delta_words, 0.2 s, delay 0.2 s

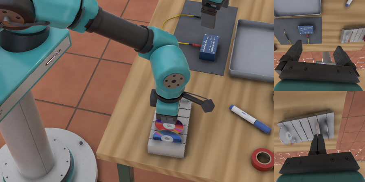R 51 908 690, 1 100 0, -20 0 -98, 1. L 193 779 964, 0 100 0, -48 0 -88, 94. Camera 1014, -3 75 66, 100 4 0

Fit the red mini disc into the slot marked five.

R down 10 close 1
